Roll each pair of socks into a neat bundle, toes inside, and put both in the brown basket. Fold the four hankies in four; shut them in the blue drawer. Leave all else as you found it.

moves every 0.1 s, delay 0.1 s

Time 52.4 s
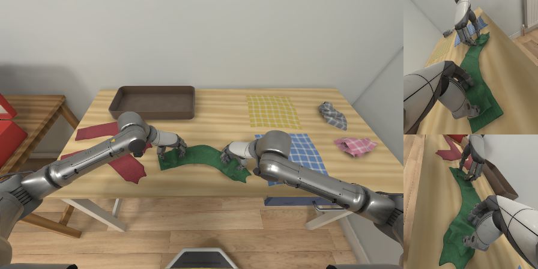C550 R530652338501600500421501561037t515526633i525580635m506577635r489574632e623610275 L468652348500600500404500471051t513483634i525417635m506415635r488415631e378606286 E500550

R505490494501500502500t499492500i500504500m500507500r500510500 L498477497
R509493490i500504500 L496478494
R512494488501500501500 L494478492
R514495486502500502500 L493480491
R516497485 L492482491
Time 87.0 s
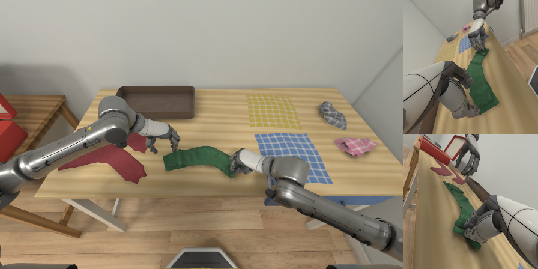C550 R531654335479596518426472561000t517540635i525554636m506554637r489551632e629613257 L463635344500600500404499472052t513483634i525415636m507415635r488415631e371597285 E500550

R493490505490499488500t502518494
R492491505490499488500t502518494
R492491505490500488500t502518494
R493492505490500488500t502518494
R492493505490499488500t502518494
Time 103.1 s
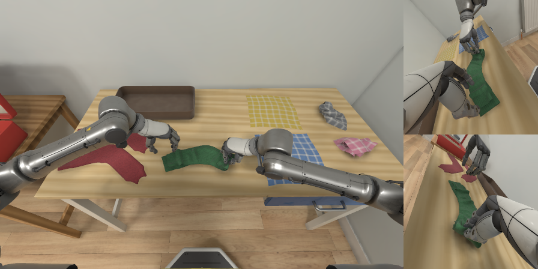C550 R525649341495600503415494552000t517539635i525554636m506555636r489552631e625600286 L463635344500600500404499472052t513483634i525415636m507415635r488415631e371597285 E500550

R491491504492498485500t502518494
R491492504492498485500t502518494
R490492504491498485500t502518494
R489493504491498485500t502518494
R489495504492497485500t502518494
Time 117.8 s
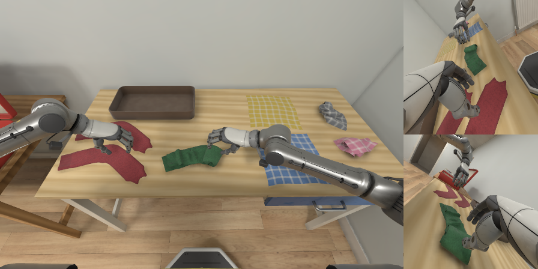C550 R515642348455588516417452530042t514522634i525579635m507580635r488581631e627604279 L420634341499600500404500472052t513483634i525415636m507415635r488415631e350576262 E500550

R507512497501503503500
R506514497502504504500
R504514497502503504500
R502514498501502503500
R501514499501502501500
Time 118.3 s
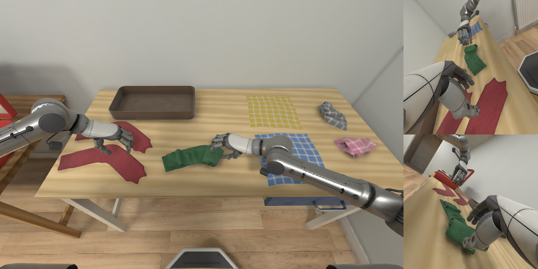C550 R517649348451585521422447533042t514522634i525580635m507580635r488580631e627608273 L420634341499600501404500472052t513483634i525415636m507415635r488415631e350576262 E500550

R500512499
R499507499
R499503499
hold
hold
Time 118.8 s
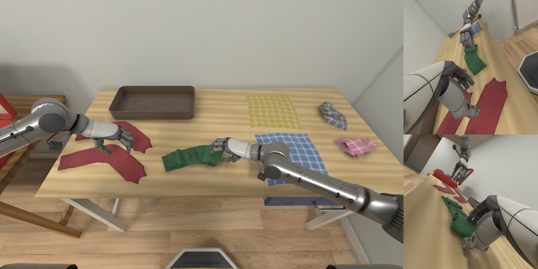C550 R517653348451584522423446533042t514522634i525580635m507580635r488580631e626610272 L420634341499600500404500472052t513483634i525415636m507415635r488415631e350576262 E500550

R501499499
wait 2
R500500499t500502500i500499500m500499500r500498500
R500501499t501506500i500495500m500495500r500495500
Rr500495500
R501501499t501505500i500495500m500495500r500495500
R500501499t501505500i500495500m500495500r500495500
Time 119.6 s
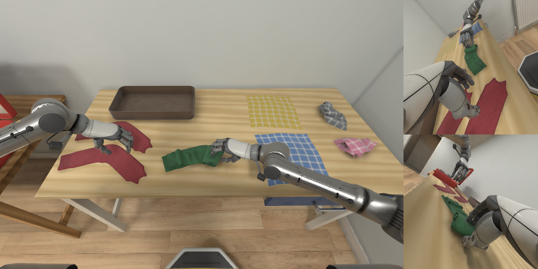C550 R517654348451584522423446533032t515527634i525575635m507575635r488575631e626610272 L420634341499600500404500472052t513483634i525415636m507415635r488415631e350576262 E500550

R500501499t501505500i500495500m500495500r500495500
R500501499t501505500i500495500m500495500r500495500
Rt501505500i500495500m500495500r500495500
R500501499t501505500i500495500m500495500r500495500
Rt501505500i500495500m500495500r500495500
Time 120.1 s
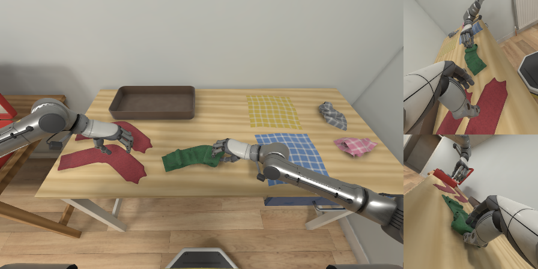C550 R517655348451584522423446533018t516534635i525568636m507568635r489568632e625610272 L420634341499600500404500472052t513483634i525415636m507415635r488415631e350576262 E500550

R501501499t501505500i500495500m500495500r500494500
R501501499t501505500i500495500m500495500r500494500
R500501499t501505500i500494500m500495500r500494500
R500501499t501506500i500494500m500494500r500494500
R500502499t501506499i500493499m500494499r500494500
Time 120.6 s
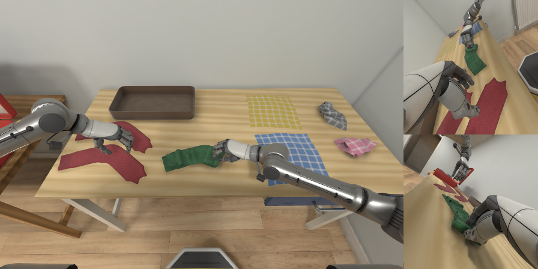C550 R516656348451584522423446533006t517539635i525562636m507561636r489559632e625610272 L420634341499600500404500472052t513483634i525415636m507415635r488415631e350576262 E500550

Rt501508499i500491499m500493499r500494500
Rt501504499i499491498m500494499r500495499
Rt501509498i498493498m499495498
Rt502517495i497490496m499493496
Rt503522493i497488495m499492496r500499500
Rt503521493
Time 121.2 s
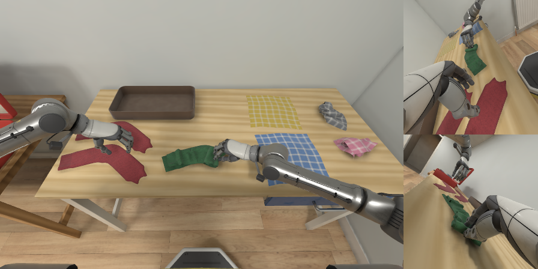C550 R516656348451584522423446533003t517540636i526559637m507559637r488552632e625610272 L420634341499600501404500472052t513483634i525415636m507415635r488415631e350576262 E500550

Rt503521493
Rt502521493
Rt502521493
Rt502521493
Rt502520493
Rt502520493
Rt502520493
Rt502520493
R500499500499499498500t502520493
R499496500497498494500t502520493
R497493500496497489500t502520493
R495491501495497486500t502520493
R494489501494497485500t502520493
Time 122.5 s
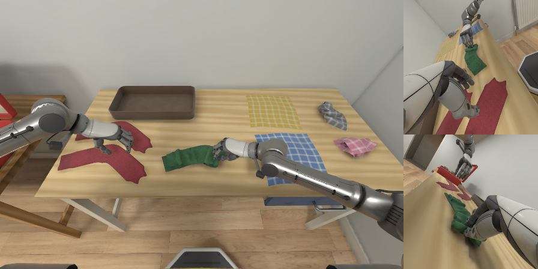C550 R516654348460590516416457533002t517540636i526559637m507559637r488552632e623610277 L420634341499600500404500472052t513483634i525415636m507415635r488415631e350576262 E500550

R494489501494497484500t502521493
R494489501494497484500t503521493
R494490501494496485500t503521493
R493490501494496485500t503521493
R492490500495496484500t503521493
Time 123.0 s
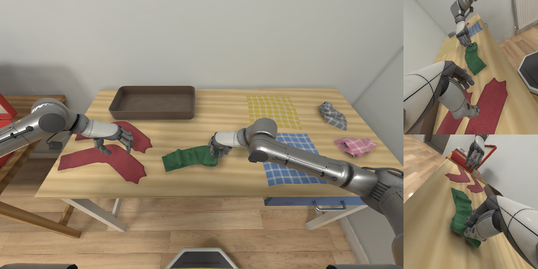C550 R514650348488599504406487530002t517540636i525558636m507559637r488552632e616602294 L420634341499600500404500472052t513483634i525415636m507415635r488415631e350576262 E500550

R492490500496496484500t503521493
R491490500496496484500t503521493
R490491500496496484500t503521493
R489491501496495484500t503521493
R489493501496495484500t503521493
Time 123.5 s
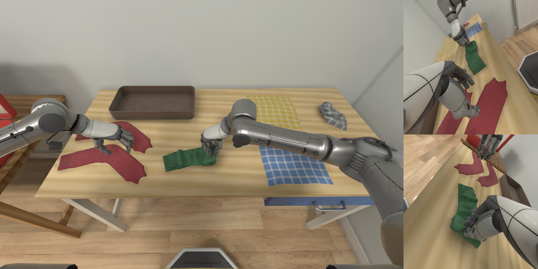C550 R510645349518598496404519523002t517540636i525558636m507558636r488552632e603593312 L420634341499600500404500472052t513483634i525415636m507415635r488415631e350576262 E500550

R489494500497496484500t503521493
R488496500497495484500t503521493
R488498500497495484500t503521493
R487500500498495484500t503521493
R486501499499494484500t503521493
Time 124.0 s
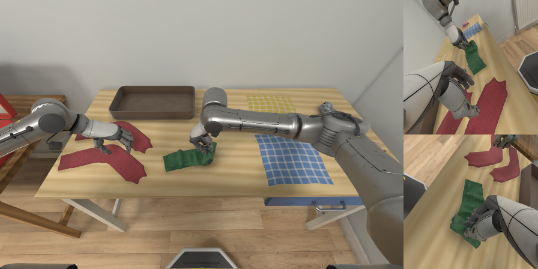C550 R504643349548588493413548512002t517540636i525557636m507558636r488552632e583585324 L420634341499600500404500472052t513483634i525415636m507415635r488415631e351576262 E500550

R486501499499494485500t503521493
R486501499499494485500t503521493
R489502499499495487500t503521493
R492501499499496491500t503521493
R496500499500498495500t503521493
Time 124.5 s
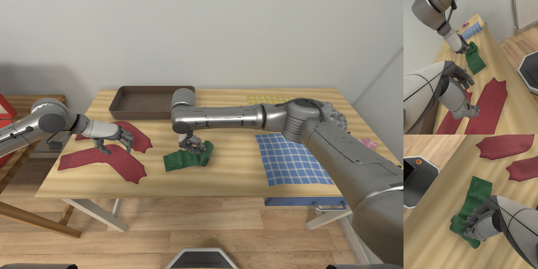C550 R498644349570571497429570503002t517540636i525557636m507558636r488552632e564580329 L421634341499600500404500472052t513483634i525415636m507415635r488415631e351576262 E500550

Rt503521493
Rt503521493
Rt503521493
Rt503521493
Rt503521493
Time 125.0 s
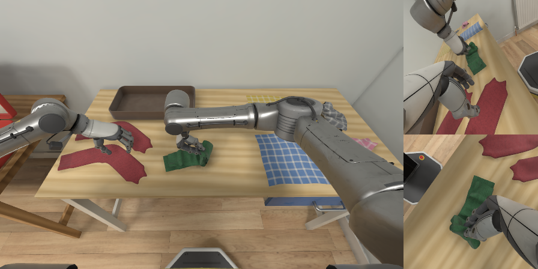C550 R497644349572569498431572502001t517540636i525557636m507558636r488552632e562580329 L421634341500600500404500472052t513483634i525415636m507415635r488415631e351576262 E500550

Rt503521493
Rt503521493
R500500499500499500500t503521493
R499502499500498500500t503521493
R497504498500497500500t503521493
R495505497500497499500t503521493
R494504498500497499500t503521493
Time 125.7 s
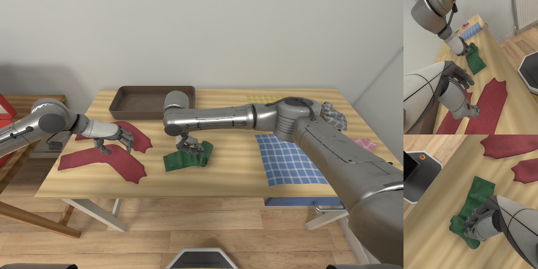C550 R496646349572569500431572500001t517540636i525557636m507558636r488552632e560581329 L421634341499600500404500472052t513483634i525415636m507415635r488415631e351576262 E500550

R494504499500496500500t503521493
R494504499500496500500t503521493
R494504499500497500500t503521493
R494504499500497500500t503521493
R493504499500497500500t503521493
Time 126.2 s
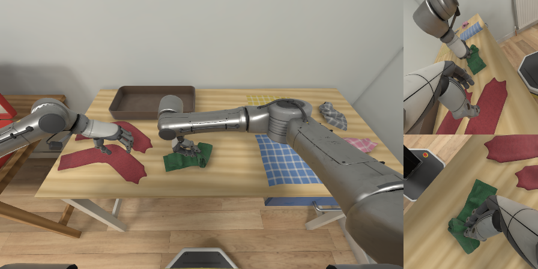C550 R492648349573568504432573495001t517540636i525557636m506558636r488552632e556582329 L421634341499600500404500472052t513483634i525415636m507415635r488415631e351576262 E500550

R493503499500497501500t503521493
R494503499501497501500t503521493
R495504499500497501500t503521493
R494504499500497501500t503521493
R495503499500497501500t503521493
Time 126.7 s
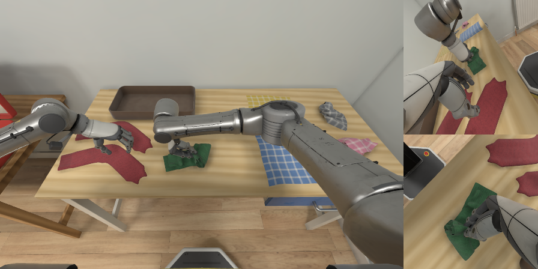C550 R488651350572569508431572491001t517540636i525557636m506558636r488552632e552583328 L421634341499600500404500472052t513483634i525415636m507415635r488415631e351576262 E500550

R497502499500498501500t503521493
R499501499t503521493
Rt503521493
Rt503521493
Rt503521493
Rt503521493
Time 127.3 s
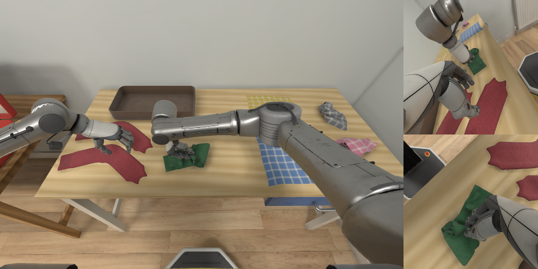C550 R487652350571570510431572490001t517540636i525557636m506558636r488552632e551583328 L421634341500600500404500472052t513483634i525415636m507415635r488415631e351576262 E500550

Rt503521493
Rt502517494i498492497m500496497r500502500
Rt501506497i499500499m500502499r500509500
Rt500497498i500507499m500507499r500511500
Rt499495498i500508499m500507499
Rt499494499i500507499m500506500r500507500
Rt499497500m500503500
Ri500501500m500501500r500503500
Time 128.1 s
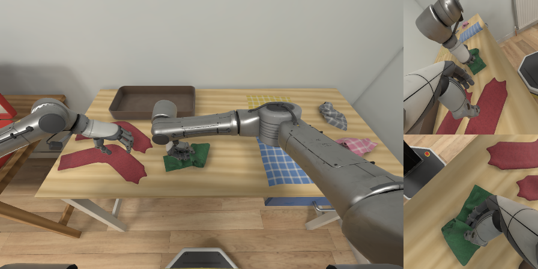C550 R487652350571570510431572490015t516535634i525566635m507566635r488564631e551583328 L421634341500600500404500472052t513483634i525415636m507415635r488415631e351576262 E500550

Ri500501500
Rt500506499i499498500m500499500r500497500
Rt501511497i499495499m500497499r500496500
Rt501514496i499493498m500496499
Rt500510497r500498500
R500499499t500505499i500497499
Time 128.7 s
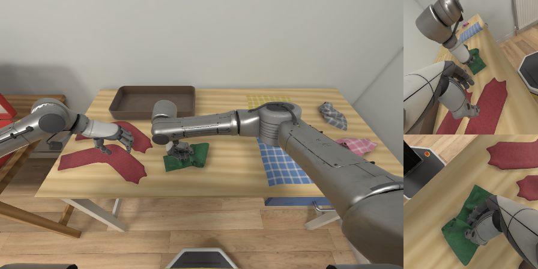C550 R487652350571570510431572489004t517543632i524563634m507564634r488562631e551583328 L421634341500600500404500472052t513483634i525415636m507415635r488415631e351576262 E500550

R498499498500499501500t499502500i500499500r500499500
R496498498500499502500t499500500m500499500r500499500
R495498498500500502500t499499500i500499500r500498500
R495498498500500502500t499498500i500499500
R494498498500500503500i500501500
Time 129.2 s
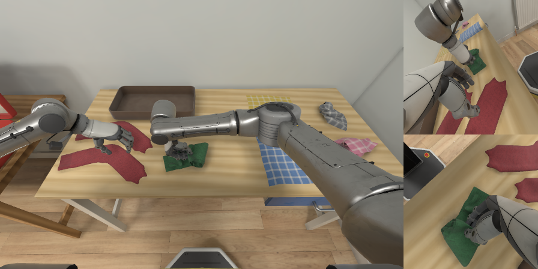C550 R485652349569571510430570489006t517541633i525564635m507563635r488560632e550584328 L421634341499600500404500472052t513483634i525415636m507415635r488415631e351576262 E500550

R494498498500500503500t499499500
R494499498500500503500t500499501
R496499498m500500501
R497498498500500501500t500499501
hold
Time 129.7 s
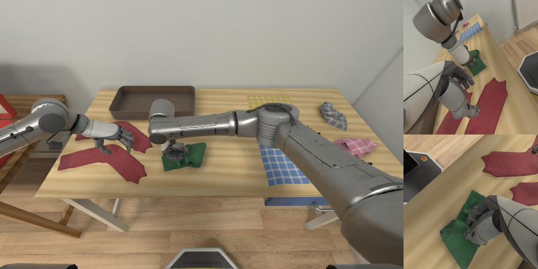C550 R481652349566574510427567489009t517539634i525565635m507563635r488560631e549584328 L421634341500600500404500472052t513483634i525415636m507415635r488415631e351576262 E500550

Ri500500501r500499500
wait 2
Rt500501500i500499500m500499500r500499500
hold
R500495499500500502500t499498500i500502500m500503500r500504500
R498489499500500505500t498489500i500510500m500511500r500514501
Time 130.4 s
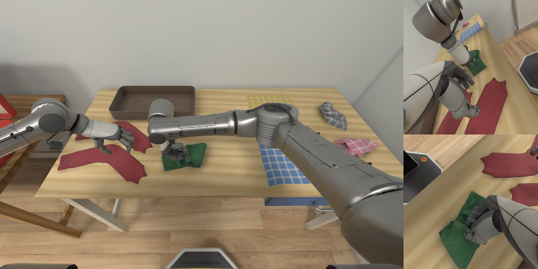C550 R481651349566575510426567489008t517539634i525564636m507562636r488558631e550584328 L421634341500600500404500472052t513483634i525415636m507415635r488415631e351576262 E500550

R498482498499500509500t497483500i500515500m500516500r500518500
R499478498498500513500t497484500i500514500m500515500
R505480500498501515500r500511499
R511485501497502516500
R517488501497503517500
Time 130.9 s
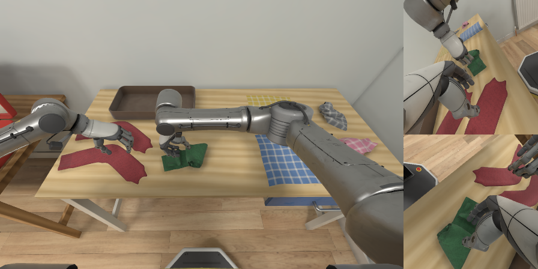C550 R480642349548587508414549488044t514521634i525581636m507581636r488579631e564584328 L421634341500600500404500472052t513483634i525415636m507415635r488415631e351576262 E500550

R522490501498503517500
R524492502498502517500
R525493502498502516500
R523495502498503516500
R519498501498503517500
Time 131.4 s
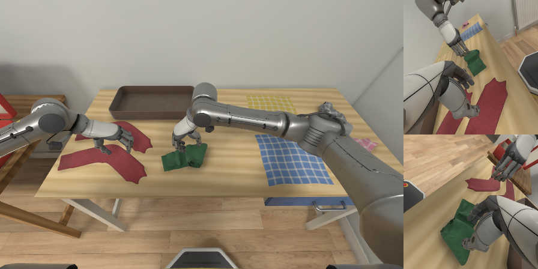C550 R490638350519598503402519491045t513520634i525581636m507581636r488581631e588591320 L420634341500600501404500472052t513483634i525415636m507415635r488415631e351576262 E500550

R516499500498502517500
R514500500498502517500
R514500500499502517500
R513501500499502517500
R512502500499502517500
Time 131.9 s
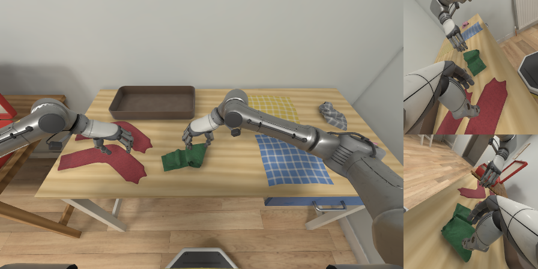C550 R496638350486599500401486494045t513520634i525581636m507581636r488581631e603599307 L420634341500600500404500472052t513483634i525415636m507415635r488415631e350576262 E500550

R511502500499502517500
R510503499500502517500
R508504499500502516500
R506504499499501514500
R504503499499501511500
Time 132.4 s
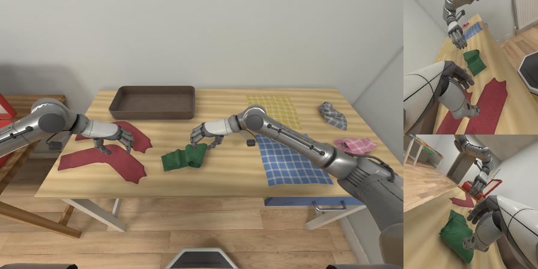C550 R500639351457590500410457498045t513520634i525581636m507581636r488581631e610608295 L420634341500600501404500472052t513483634i525415636m507415635r488415631e350576262 E500550

R502501499500501506500
hold
R501499499
hold
R501500499t500501500
R500502498t500497500i500503500m500503500r500504500
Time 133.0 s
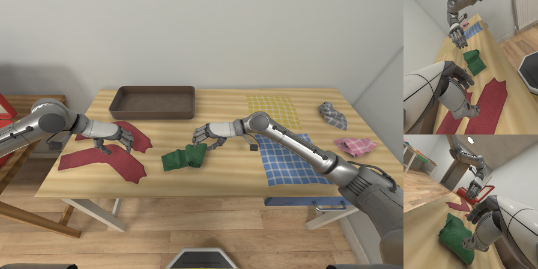C550 R500640351450586500414450499045t513520634i525581636m507581636r488581631e610610292 L420634341500600500404500472052t513483634i525415636m507415635r488415631e350576262 E500550

R500505497500501501500i500504500m500504500
R499509496500502502500
R498512496500503502500
R498514496500503502500
R499514497500503502500
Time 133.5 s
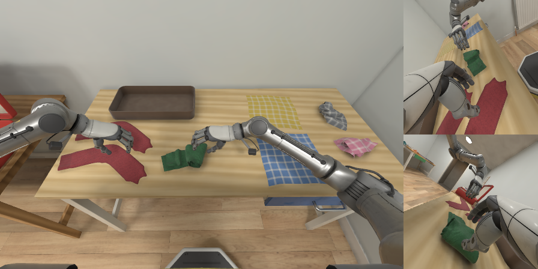C550 R499645349448585502415448502052t513517634i525585636m507585636r488585631e609614289 L420634341500600500404500472052t513483634i525415636m507415635r488415631e350576262 E500550

R499514497500503502500
R499514498500502502500
R499512499
R499508499
R500504499
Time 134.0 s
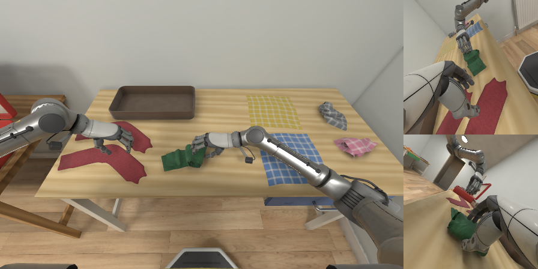C550 R498652349445584503416445505052t513517634i525585636m507585636r488585631e607618286 L420634341499600500404500472052t513483634i525415636m507415635r488415631e350576262 E500550

hold
hold
R500499499t501503500i500499500m500498500r500499500
R500500499t501506500i500495500m500495500r500496500
R500501499t501506500m500494500r500495500
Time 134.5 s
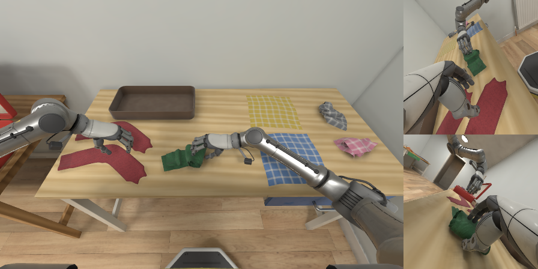C550 R498653349445584503416445505048t513520634i525584636m507583636r488584631e606618286 L420634341499600500404500472052t513483634i525415636m507415635r488415631e350576262 E500550

R501501499t501505500i500495500m500494500r500495500
R501501499t501505500i500495500m500494500r500495500
Ri500495500m500494500r500495500
R500500499t501504500i500494500m500494500r500495500
R500501499t501505500i500494500m500494500r500495500
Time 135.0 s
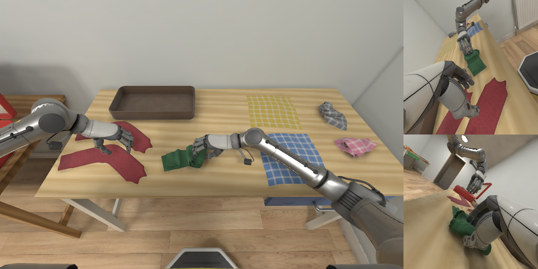C550 R498654349445584503416445505032t515527634i525575636m507574636r488576631e606619285 L420634341499600500404500472052t513483634i525415636m507415635r488415631e350576262 E500550

R500501499t501505500i500494500m500494500r500495500
R500501499t501505500i500494500m500494500r500495500
R501501499t501505500i500494500m500494500r500495500
R501501499t501505500i500494500m500494500r500495500
Rt501505500i500494500m500493499r500495500
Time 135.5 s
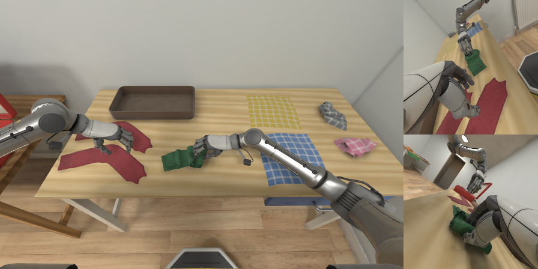C550 R498655349445584503416445505017t516533635i525566636m507566636r488568631e606619285 L420634341499600500404500472052t513483634i525415636m507415635r488415631e350576262 E500550

R500501499t501506500i500493500m500493499r500495500
Rt501506500i500493500m500492499r500495500
R501502499t501507499i500492499m499492499r500495500
R501502499t501503499i500491499m499497499r500495500
R500502499i499490498r500495500
